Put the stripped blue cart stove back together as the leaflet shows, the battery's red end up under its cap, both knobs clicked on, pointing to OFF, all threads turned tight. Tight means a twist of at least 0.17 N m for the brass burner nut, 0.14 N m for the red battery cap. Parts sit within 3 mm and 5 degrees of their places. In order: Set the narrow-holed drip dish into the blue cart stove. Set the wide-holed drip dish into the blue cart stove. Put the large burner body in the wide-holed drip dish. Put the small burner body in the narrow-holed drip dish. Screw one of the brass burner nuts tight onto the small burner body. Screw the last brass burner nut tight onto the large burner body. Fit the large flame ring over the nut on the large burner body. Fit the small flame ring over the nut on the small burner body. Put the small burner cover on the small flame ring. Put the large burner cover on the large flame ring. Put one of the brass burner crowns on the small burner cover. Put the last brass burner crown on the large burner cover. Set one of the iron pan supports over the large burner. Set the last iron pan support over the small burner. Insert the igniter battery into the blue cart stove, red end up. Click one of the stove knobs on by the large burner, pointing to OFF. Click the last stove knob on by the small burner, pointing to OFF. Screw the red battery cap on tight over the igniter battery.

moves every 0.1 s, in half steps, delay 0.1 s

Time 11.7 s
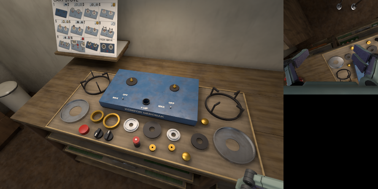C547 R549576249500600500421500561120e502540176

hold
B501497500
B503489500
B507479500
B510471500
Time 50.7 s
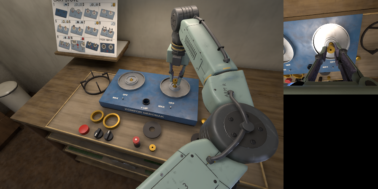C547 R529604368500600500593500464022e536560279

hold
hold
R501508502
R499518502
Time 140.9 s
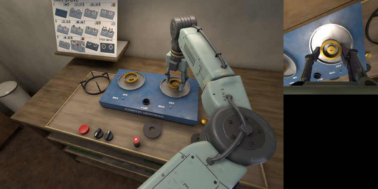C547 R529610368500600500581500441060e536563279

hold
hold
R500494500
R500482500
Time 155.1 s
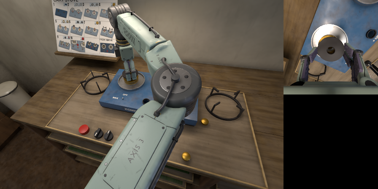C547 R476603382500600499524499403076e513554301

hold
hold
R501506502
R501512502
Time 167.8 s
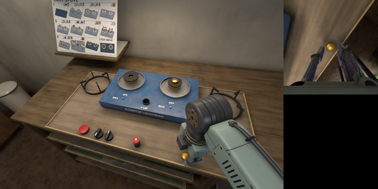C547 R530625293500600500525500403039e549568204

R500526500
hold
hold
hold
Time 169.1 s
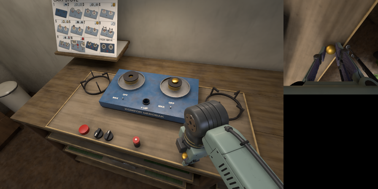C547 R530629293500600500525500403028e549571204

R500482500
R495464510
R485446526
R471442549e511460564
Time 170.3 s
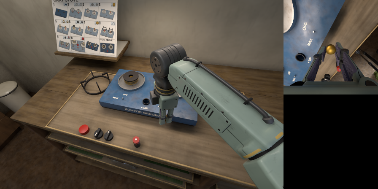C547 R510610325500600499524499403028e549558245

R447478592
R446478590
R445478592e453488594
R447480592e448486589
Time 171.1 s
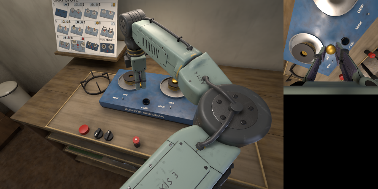C547 R487602363500600499525499403028e530552285

R452490584e426498567
R464500566
R477510542
R491512519
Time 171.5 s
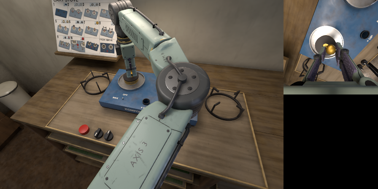C547 R477599380500600499525499403028e514552299

hold
hold
hold
R500500500
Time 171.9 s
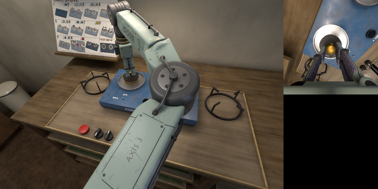C547 R476601383500600500525500403028e512553301

R500502500
R500506500
R501512502
R501516502
R500518500
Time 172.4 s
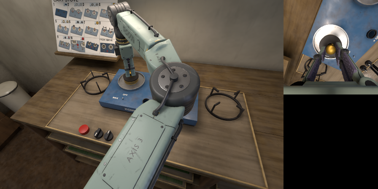C547 R476602383500600500525500403028e512554301

R502516499
R502512499
hold
hold
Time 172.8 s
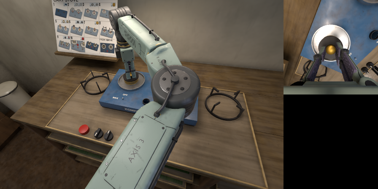C547 R476605383500600500525500403028e513556301

R500502500500500500512
hold
hold
hold
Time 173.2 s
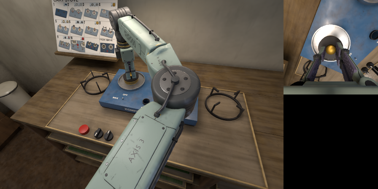C547 R476605383500600500525500403032e513556301

hold
hold
R500498500
R500490500
R496478501500500500506
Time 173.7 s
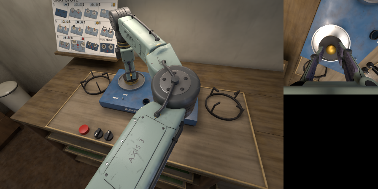C547 R476605383500600500524500403040e513556301

R484468501500498500500e487478504
R465468500500496500500
R435482499500492500500
R412502500500488500500
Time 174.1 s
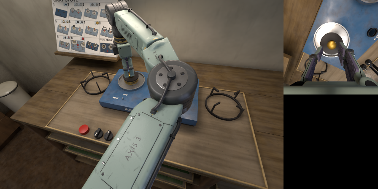C547 R473600383500600500526500403046e511552302

R402516501500482500500
R398522500500480500500e452506527
R397524498500478500500e449506526
R399526499500480500500e446510527
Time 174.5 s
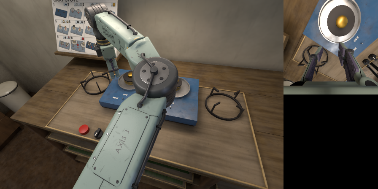C547 R454602383500600500536500407046e502554308

R410528500501484502500e449514526
R423530501501488502500
R449528499
R473524500500498500500
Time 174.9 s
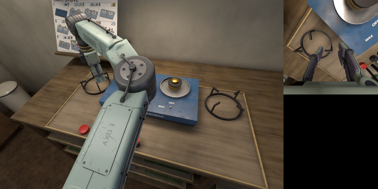C547 R435608383500600500548500412046e491556313

R492514500
hold
hold
hold
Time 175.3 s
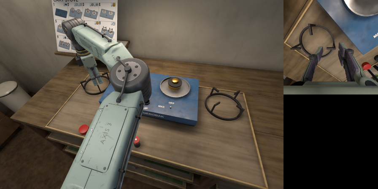C547 R431611383500600500548500412046e489558314

hold
R500506500500498500496
R500514500
R500528500
R500534500
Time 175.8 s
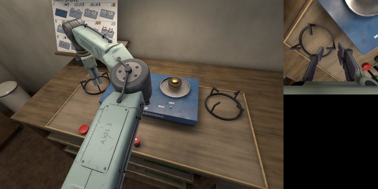C547 R431612382500600500549500413042e489559314

R500532500
R500522500
hold
hold
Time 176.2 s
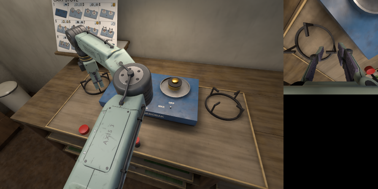C547 R431618383500600500549500413042e490562314

hold
R500500500500500500479
hold
hold
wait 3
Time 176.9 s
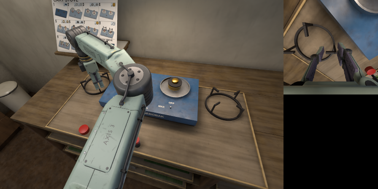C547 R431618382500600500549500413037e490562314

hold
hold
hold
hold
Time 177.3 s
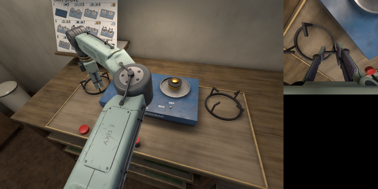C547 R431618382500600500549500413031e490562314

R500494500
R500482500
R500456500e498470494
R502428499
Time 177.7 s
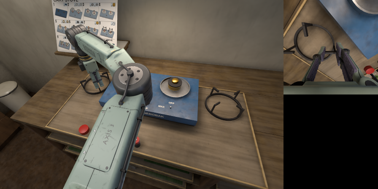C547 R431617382500600499549499413031e490562314

R514406498
R531400493
R559412488e538456474
R580432482e555464468
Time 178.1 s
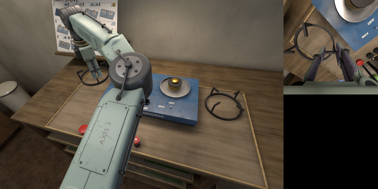C547 R435598381500600499549499413031e490553312

R598450478e571474459
R603464475e574484456
R603472475e572488455
R606474476e568490454
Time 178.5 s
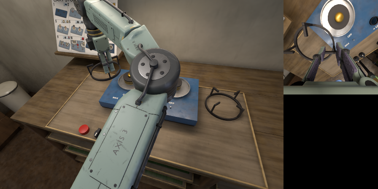C547 R455589377500600500549500413031e503547305

R606480476e564492451
R605492474e563502452
R592514478e557510455
R568544483e548524466
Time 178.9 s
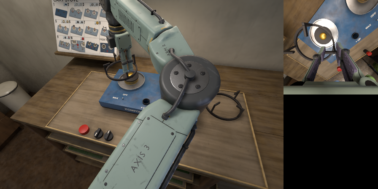C547 R477586372500600499549499413031e516546295

R541556490e535528477
R518546497e518524490
R506526500e509514495
hold
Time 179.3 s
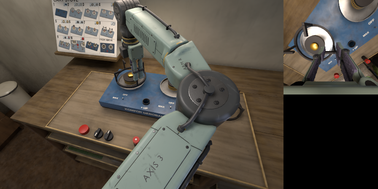C547 R485596370500600499549499413031e524551291

hold
hold
R498496501502500501500
R499498498
R499502498
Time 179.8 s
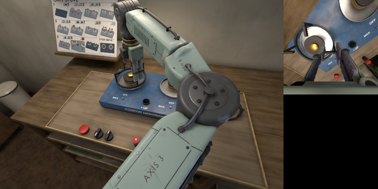C547 R485597370500600500549500413031e524552291

R500508500
R500510500
R502510499
R502510499
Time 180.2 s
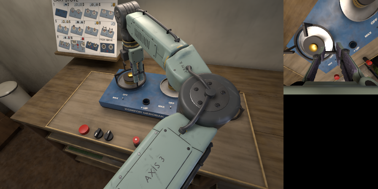C547 R485599370500600500549500413031e525553291

R502510499
R500508500
R500508500
R499508498
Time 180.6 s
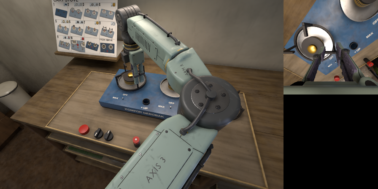C547 R485601370500600500549500413031e525554290

R499508498
R500506500
R498504501
R498502501
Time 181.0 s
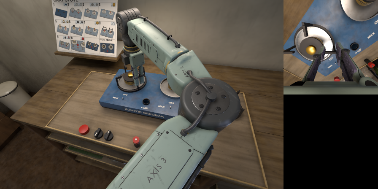C547 R485603370500600500549500413031e526555290

hold
R500502500
hold
R500498500
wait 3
R500500500500500500512
hold
hold
